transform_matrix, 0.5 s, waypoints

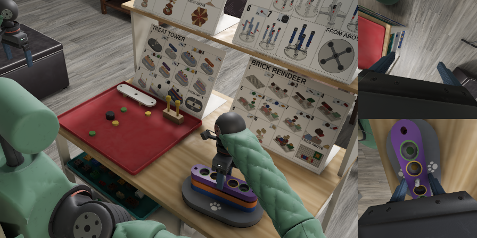R 466 -402 104, 0 0 -100, 100 3 0, 54. L 517 551 227, 0 0 -100, 0 100 0, 110. Camera -339 -710 989, 68 40 -61, 52 -86 1
right matrix: -0.029 1.000 -0.002 0.466 1.000 0.029 0.001 -0.402 0.001 -0.002 -1.000 0.104; gripper: 0.054
left matrix: -1.000 0.000 -0.003 0.517 0.000 1.000 0.001 0.551 0.003 0.001 -1.000 0.227; gripper: 0.110

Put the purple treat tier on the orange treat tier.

right matrix: -0.029 1.000 0.001 0.466 1.000 0.029 0.001 -0.402 0.001 0.001 -1.000 0.096; gripper: 0.064
left matrix: -1.000 0.000 -0.002 0.517 0.000 1.000 0.002 0.551 0.002 0.002 -1.000 0.227
